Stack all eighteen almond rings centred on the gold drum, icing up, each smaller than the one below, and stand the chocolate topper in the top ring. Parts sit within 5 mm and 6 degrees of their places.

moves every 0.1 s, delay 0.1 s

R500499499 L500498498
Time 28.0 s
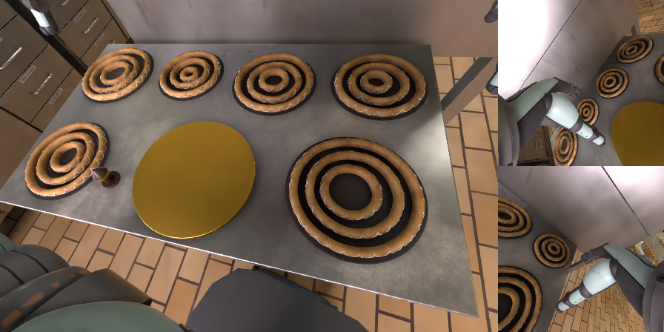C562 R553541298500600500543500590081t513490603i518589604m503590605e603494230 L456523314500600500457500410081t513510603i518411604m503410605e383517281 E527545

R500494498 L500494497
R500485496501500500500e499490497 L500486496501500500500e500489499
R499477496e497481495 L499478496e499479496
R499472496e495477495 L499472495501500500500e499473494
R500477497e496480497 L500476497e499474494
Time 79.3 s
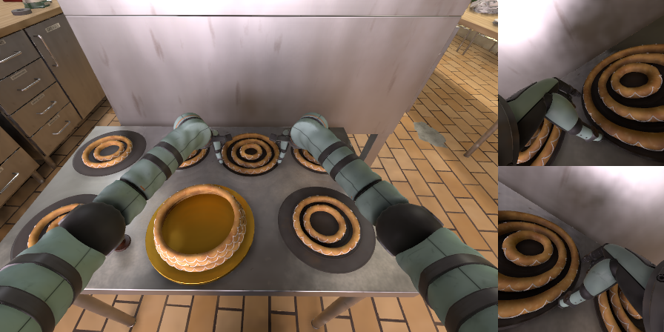C547 R526625386474597504512499599053t513495604i513584606m505537562e566583292 L477625385526597504513501401052t513505604i513417606m505464562e437583292 E500533

R494500499 L506500499
R493499499i499501499 L508499499
R493499499i499500500 L507499499t501500501
R495498499 L505498499t503500501
R497496499t504501501i501500500 L503496499t505500501i501500500
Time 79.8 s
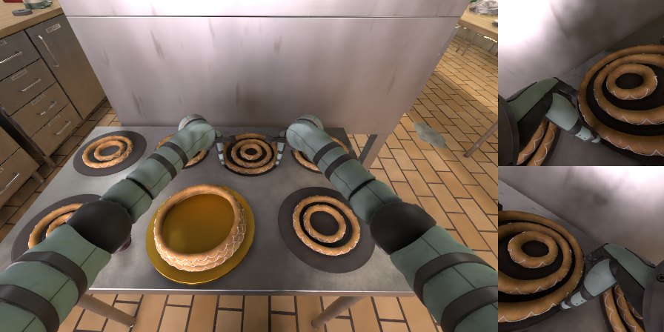C546 R524626386475597504512499599053t509494604i511584605m505537562e563583293 L479626386525597504513501401053t509505604i511416605m505464562e440582293 E500533

R498490498t505501501i502500500 L502491498t505499501
R499484498t505501501 L502484498t503494501i501505501m500500499
R498477498t506501501i503499500 L502477497t503491502i502508502m500500497
R498472497 L502472497
R498471497t506501500i503498500 L501472498t503493501m500500497
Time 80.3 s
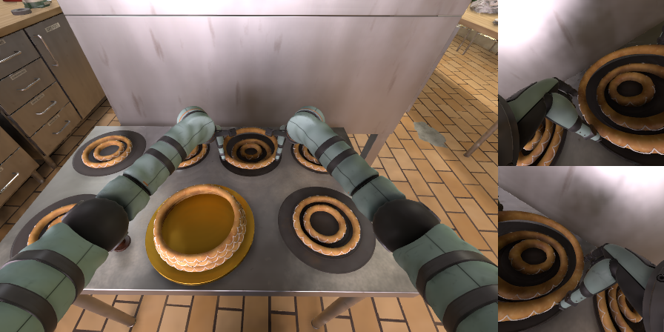C547 R524619386475597504512499599054t511494605i512585605m505537562e564582293 L480619386525597504513501401050t509502605i511417605m505464560e439581293 E500533

R498473498i502498501 L501474498m500500497
R498479499i502497501 L502478498i501508502
R498484498t505502500 L502483498
R498489498i502497501 L502490498i502507502m500500497
L502495498
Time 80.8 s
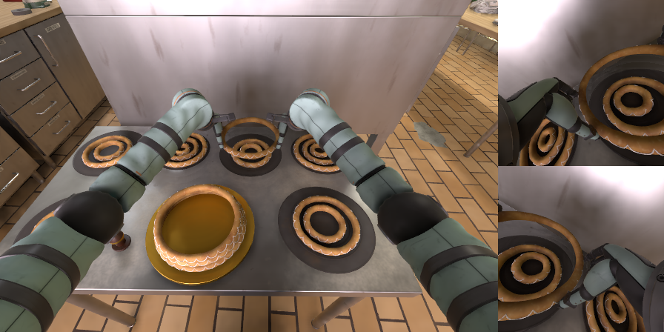C547 R524609386475597504512499599054t512494604i513585605m505537562e566578295 L480609386525597504513501401048t509501605i511418606m505464557e437578294 E500533

hold
Ri501496502
Lm500499499
Rt505503501 B495502500
Ri501497501 B485507500
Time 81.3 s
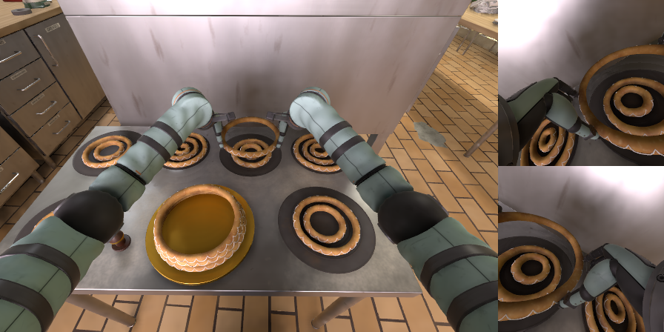C547 R524609386475597504512499599054t512494604i513585605m505537562e566578295 L479609386525597504513501401048t509501605i511418606m505463554e437578294 E500533

Ri501496501 B474512500
Rt506503501 B465516499
B457519499
Ri502497500 B451522500
Rt506504501 B446524500
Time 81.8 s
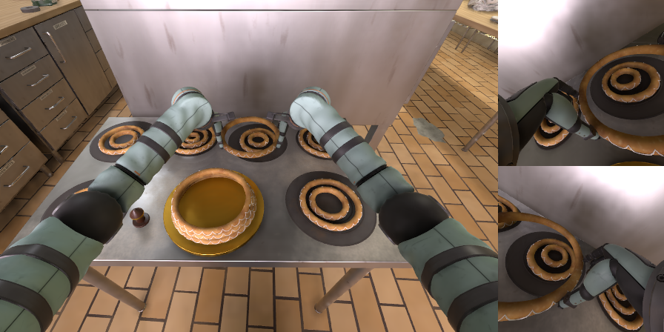C547 R524609385475597504512499599054t513494604i513584605m505537562e567578297 L479609385525597504513501401048t509501605i511418606m505463554e438578297 E500533

B443526499
B442526499
Ri501496501 B443526500
Rt505505501 B447524500
B452522499
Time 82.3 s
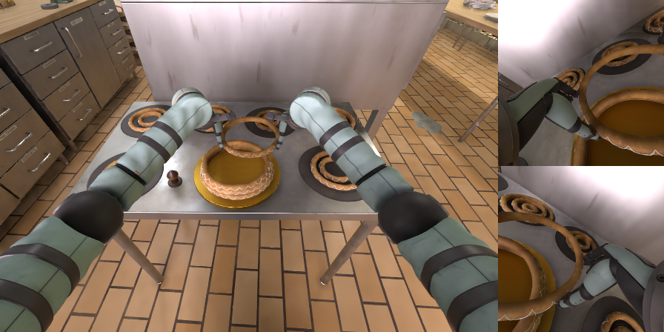C546 R524608386475597504512499599053t513494604i513584605m505537562e567578298 L480609386525597504513501401048t509501605i511418606m505463554e439578298 E500533

Ri501496502 B458519499
B466515500
B475511500
B485507500
R500500500t506504502i501497501
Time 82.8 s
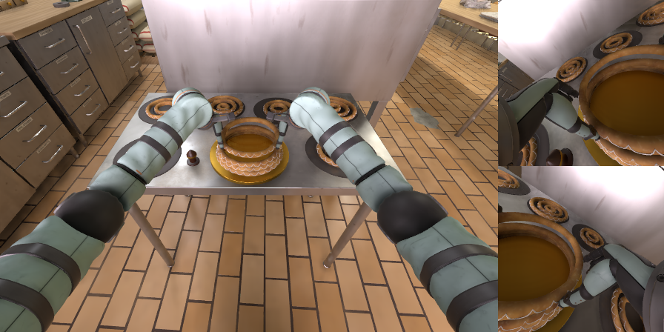C546 R524608387475597504512499599053t513495604i513584605m505537562e566578297 L480609387526597504513501401048t509501605i511418606m505463554e439578297 E500533

Ri501498501
Rt505504501
Rt501505501i500496501
Rt500509501i500492502m500500497
hold
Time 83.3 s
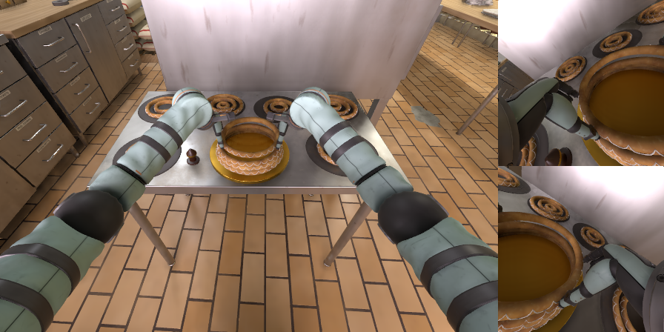C547 R524609386475597504512499599052t511495605i512584605m505537562e566578294 L480609386525597504513501401048t509501605i511419606m505463554e437578294 E500533

Rt503508502
Rm500500497
hold
hold
R497500498t505508501m500500497 L500500498
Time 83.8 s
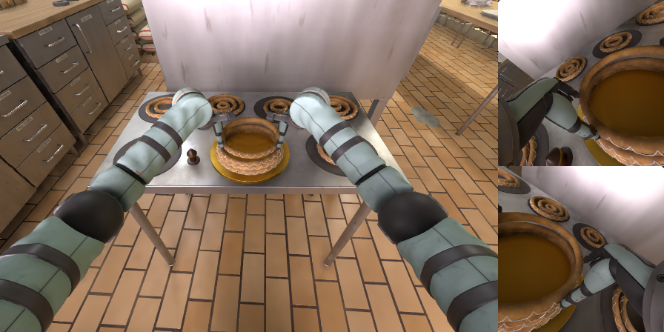C547 R524609386475597504512499599051t510496605i511583606m505537558e566578295 L480609386525597504513501401047t509501605i512420606m505463554e438578294 E500533

R496503498 L499503498
R496504498 L500505498
R497505498m500500498 L501505498
R498504498 L502504498
R499503498 L502502498
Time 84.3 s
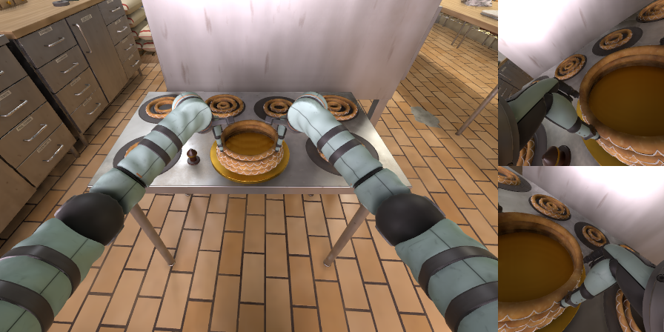C547 R523612386475597504512499599051t510497605i511583606m505537554e565579294 L479612386525597504513501401047t509500605i512420606m505463554e437579294 E500533

L502500497
hold
L502498498
hold
R499497499t503505501i501495501m500501499 L501498498t503496501
R504496499t501502500i500498500m500500499 L496497498t503499500i501501500m500500502
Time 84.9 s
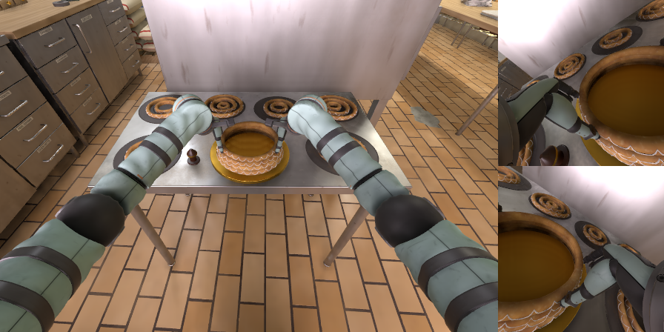C546 R523613386475597504512499599051t511497605i511583606m505537554e565580294 L479613386525597504513501401047t509500605i512420606m505463554e438579294 E500533

R510495498t500499500i500501500m500499500 L491496498t503506499i501496499m500500505
R509493498t500498500i500505499m500499501 L491493498t502510498i500490497m500500505
R505490498t500493499i500509498m500500503 L494489498t501510498i500489497m500500505
R503481498t501494499i501507498m500500505 L497481498m500500504
R501474498t501495499m500500505 L499475498m500501504
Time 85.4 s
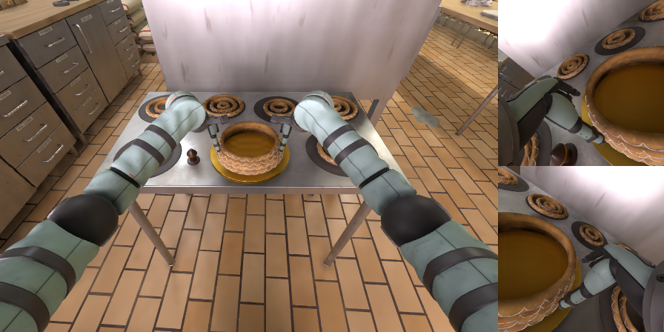C547 R527610386474597504512499599055t511493604i511585605m505537555e567579294 L476610386526597504513501401059t513509604i512413605m505463560e435579294 E500533

R500481498m500500505 L500482498
Ri501502499m500500504 Lm500500501
Rt501499500m500500503 L500498499
hold
hold
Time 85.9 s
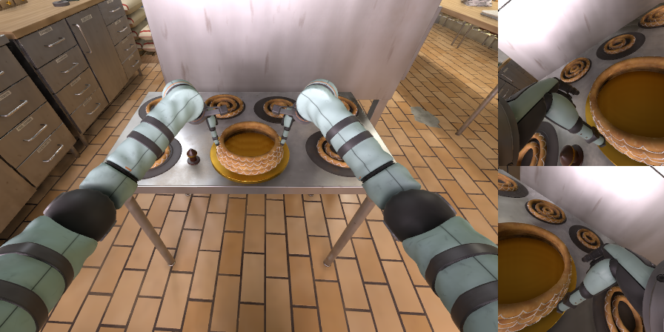C547 R527604386474597504512499599059t512489603i513586605m505537562e568577295 L476604386526597504513501401061t513511603i512411604m505463562e435577295 E500533

hold
hold
R500498497
hold
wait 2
B502499499
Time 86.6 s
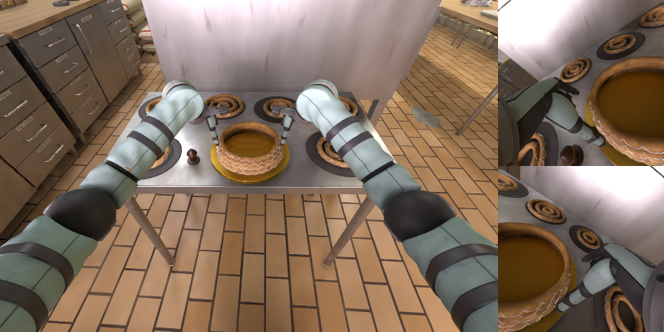C546 R527604386474597504512499599059t513489603i513585605m505537562e568577295 L475604386526597504513501401061t513511603i512411604m505463562e435577295 E500533

B508495498
B516489495
B524483493
R504502502 B531478490
B538474488
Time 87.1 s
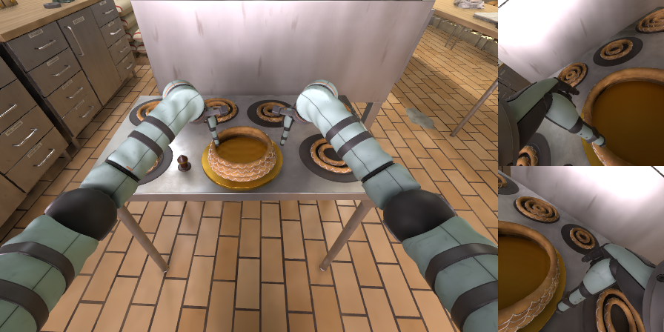C546 R527604386475597504512499599059t513489603i513585605m505537562e567577294 L476604387526597504513501401061t513511603i512411604m505463562e434577294 E500533

B544470487
B548467485
B551465484
B553463483
B554462483
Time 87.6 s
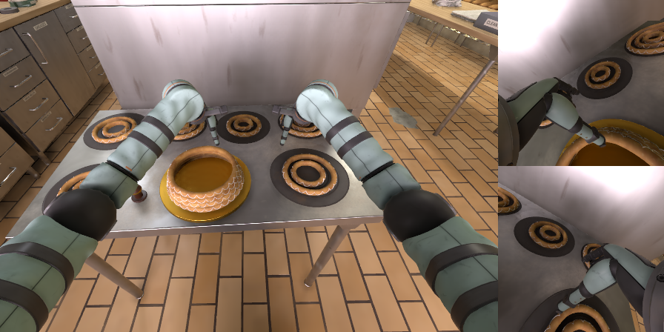C546 R527604386474597504512499599059t513489603i513585605m505537562e566577292 L476604386526597504513501401061t513511603i512411604m505463562e433577291 E500533

B553463483
B552464484
B549467485
B544470486
B539473488
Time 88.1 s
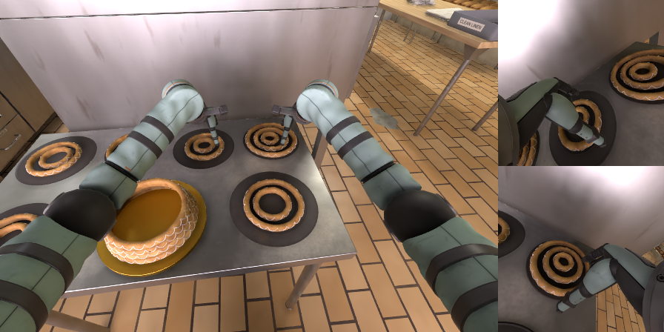C547 R527604385474597504512499599059t513489603i513585605m505537562e565577292 L475604385525597504513501401061t513511603i512411604m505463562e432577291 E500533

B533477490
B526482492
B518488494
B510493497
hold
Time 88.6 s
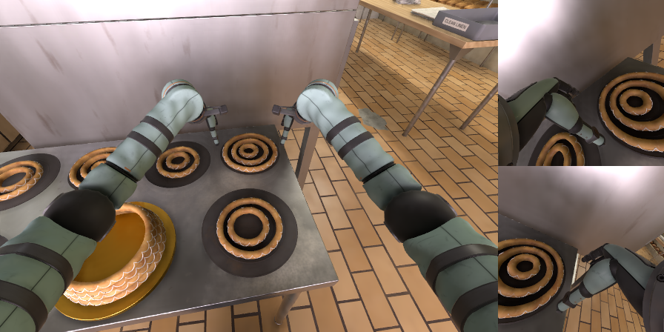C547 R526604385474597504512499599059t513489603i513585605m505537562e567577293 L475604385525597504513501401061t513511603i512411604m505463562e433577293 E500533

hold
hold
L500499499
hold
hold
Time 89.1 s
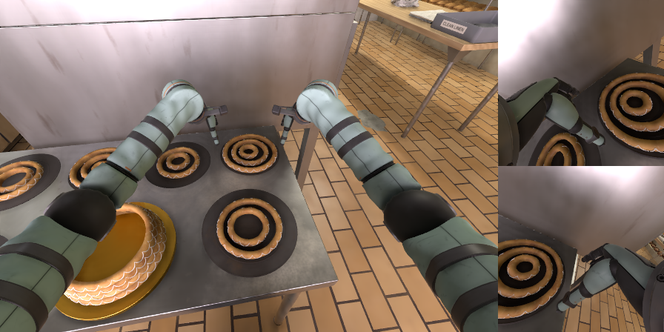C546 R527604386474597504512499599059t513489603i513585605m505537562e568577295 L475604386526597504513501401061t513511603i512411604m505463562e435577295 E500533

hold
hold
hold
hold
R499507498t500506501i500498500 L501507498t500494501i500505501
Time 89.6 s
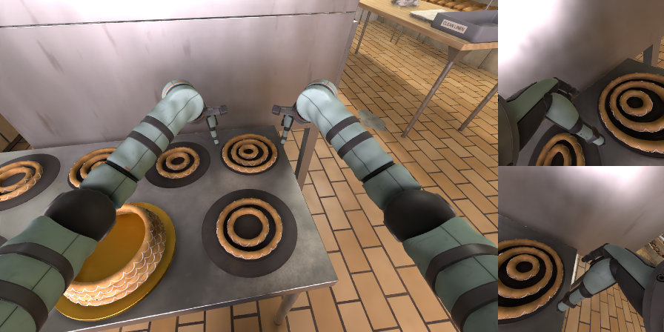C546 R527604386474597504512499599059t513489603i513585605m505537562e568577295 L475604386526597504513501401061t513511603i512411604m505463562e435577295 E500533

R498516498t500505501i500496501 L502516498
R497525498t500503501i500499500 L503525498t500496501i500504501
R496529498t500501501 L504529498
R496525497t500505501i500499500m500500499 L504525497
R497516497t500501500i500505499m500500501 L502517497
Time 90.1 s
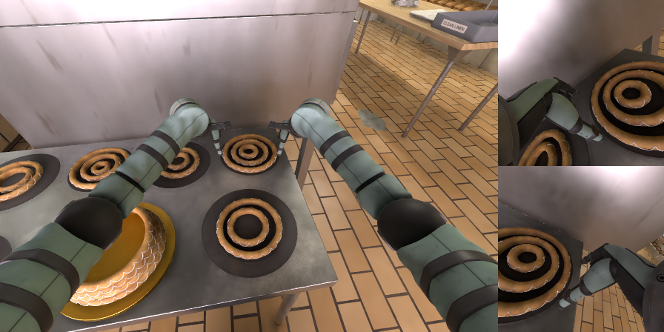C547 R525617385474597504512499599051t513494605i513579607m505537562e566581293 L477617386526597504513501401053t513505604i513416605m505463562e436581293 E500533

R499507498t500504501i500501500m500500499 L501508498
R500501498t500498499i500506498m500500501
Rt500502501i500501500
Rt500506501i500497501m500500498
R500499499t500507501i500496501 L500499498
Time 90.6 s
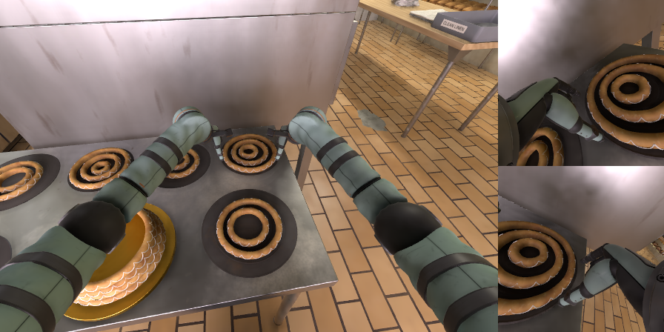C546 R525620385474597504512499599049t513497605i513580606m505537562e565583293 L477621386526597504513501401053t513505604i513416605m505463562e437582292 E500533

R500505499m500500497 L500505498
R501511499t500503500m500500497 L500510498
R500511499i500499500 L500511498
R499509499t500492498i500507498m500500504 L501508498
R496504499 L503504498
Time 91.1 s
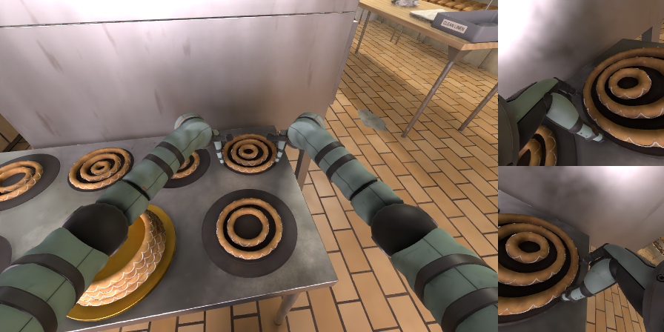C547 R524625386474597504512499599040t513504606i513576607m505537558e564584292 L478625385526597504513501401053t513505604i513416605m505463562e438583292 E500533

R494501498t500492499 L506501499
R492500498t500493499m500500501 L507499499
R493500499 L507499499
R495498499t502497499 L505498499t502499500
R497496499t504498500 L503495499
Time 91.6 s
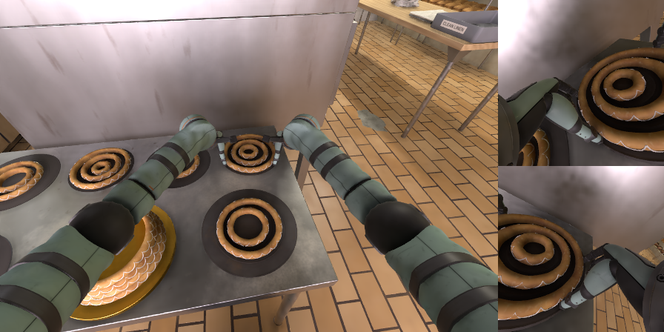C546 R522626387475597504512499599054t510494604i512584605m505536563e561583293 L480626386525597504513501401054t510506604i511416605m505463562e441583293 E500533

R498489498 L502489498t504498501i503501501
R498481498t503500500i502499501 L502482498i503502501
R498473497t503501500i502498501 L502473498
R498467497 L501467497t503499500i503503501
R498466497t503501500 L501466497
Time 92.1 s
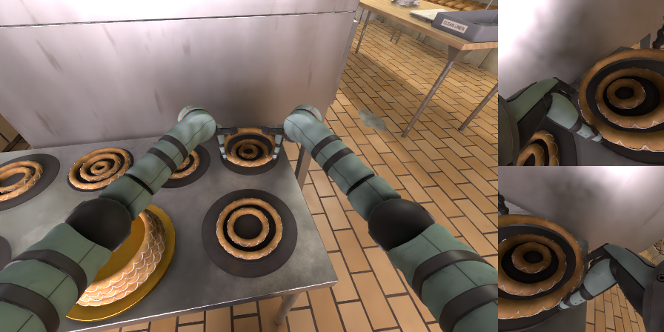C547 R522618386475597504513499599055t512493604i511585605m505536562e562581293 L480618386525597504513501401054t512505605i511415605m505463562e440581293 E500533

R498468498t503502501i503497501 L502468498t504499500i504503501
R498474499 L502474498
R498481498 L502481498
R498489497t504503501i503497501 L502489498
R498494498 Li503503501
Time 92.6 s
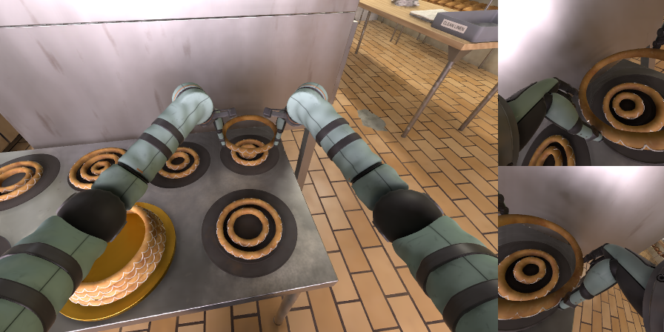C546 R522606386475597504513499599055t512493604i512584605m505536562e564577295 L480606386525597504513501401053t513505604i513416605m505463562e439577295 E500533

Rt504503501 Li503504501
Rt504504501i504497501
hold
Ri503496501 B496503501
Lt502498501 B488508504
Rt503504501 Li502504502 B479514507
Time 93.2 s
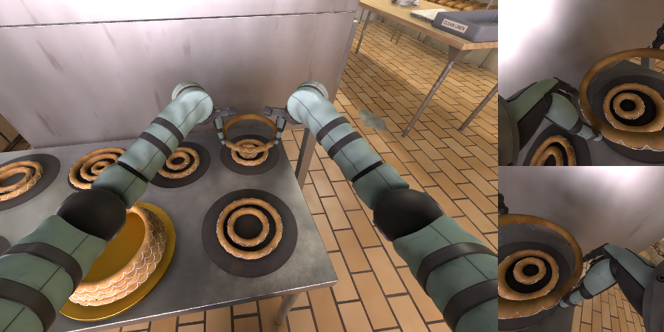C547 R522606386475597504513500599054t513494604i513585605m505536562e563577295 L480606386525597504513501401053t513505604i513416605m505463562e438577294 E500533

B472519509
Ri502495502 B465523511
Li503504501 B458527513
Lt501499500i501501500 B453531514
Ri502495501 Lt500494501i500504501m500500499 B449534516
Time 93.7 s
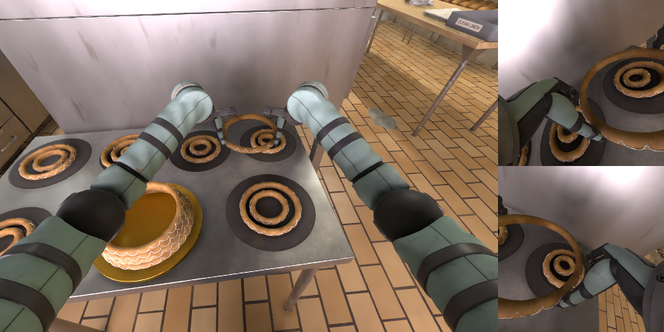C547 R522605386475597504513499599054t513494604i513585605m505536562e564577294 L480605385525597504513501401053t513505605i513416606m505463562e438577294 E500533

Rt501503501i500498501 Lt500491502i500507502m500500497 B446535517
Rt501507501i500495501m500500499 B445536517
Rt501510502i500492502m500500497 Lm500500497 B445536517
Lt502494501m500500497 B446535517
Rm500500497 B448533516
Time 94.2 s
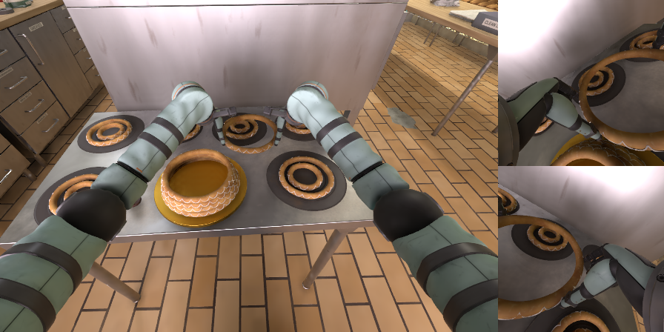C546 R522605386475597504513499599051t511496605i512584605m505536561e564577295 L481605386526597504513501401048t511502606i511419606m505463559e439577295 E500533

Rm500500497 Lm500500497 B452531515
B458528514
Lm500500498 B464524512
Rm500500497 Lm500500498 B471519509
Lm500500498 B479514506
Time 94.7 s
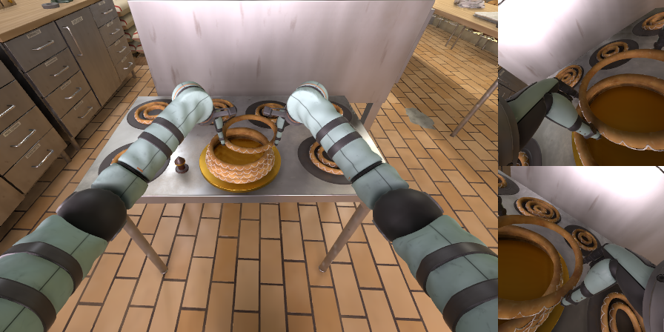C546 R522605387475597504513499599048t510498605i511582606m505537557e564577296 L481605386526597504513501401047t510501605i511419606m505463556e440577296 E500533

B487509504
Rm500500498 B494504502
Lm500499499
R499498499
Rm500501499
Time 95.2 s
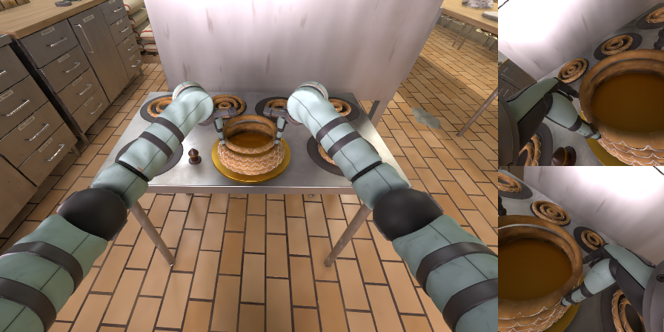C546 R522606387475597504513499599048t510498605i511582606m505537554e564577296 L481606386526597504513501401048t510501605i511419606m505463553e439577295 E500533

hold
hold
hold
hold
hold
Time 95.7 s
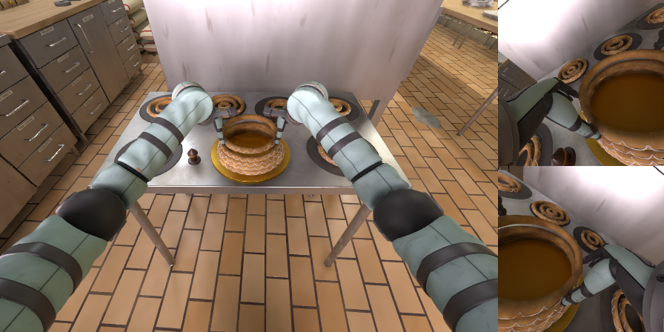C546 R522605386475597504513499599049t510498605i511582606m505538553e564577295 L480605386525597504513501401048t510501605i511419606m505462553e439577295 E500533

hold
R498499497 L502499497
R499502496 L503502497
R499503497 L503504497
R499504498 L502504498
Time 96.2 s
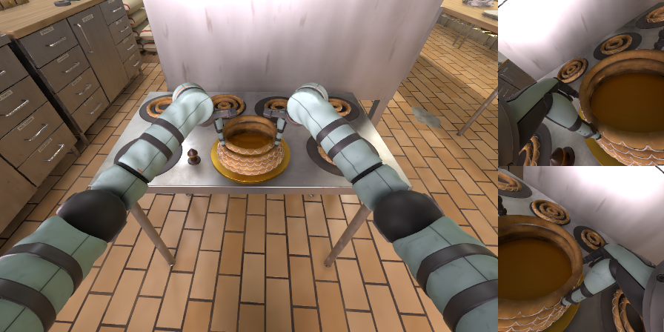C546 R522607386475597504513499599048t510499605i511582606m505538553e564578295 L481606386525597504513501401048t510501605i510419606m505462553e439578295 E500533

R498504498 L502504498
R498503498 L501503498
L501501498
hold
hold
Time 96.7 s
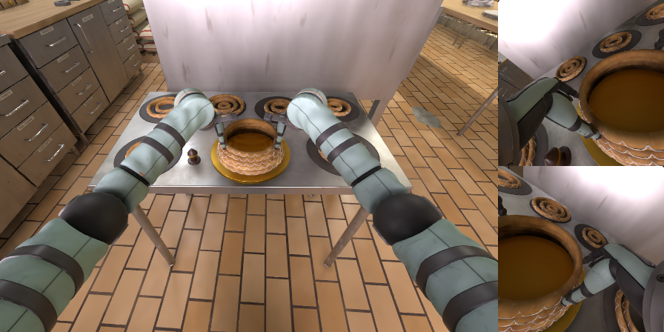C547 R522609386475597504512499599048t510499605i511581606m505538553e564579294 L481609386525597504513501401048t510501605i510419606m505462553e439579294 E500533

R504497498 L495497498
R509496498t503502501i502498501m500500502 L490495498t502499501i502502501m500501502
R509493498t502494499i501505499m500499506 L491493498500500500500t502507499i502494499m500500505
R506489498t500488497i500511497 L495489498t501512497i501489497m500501508
R503481498t500489497m500500505 L497480498m500501507
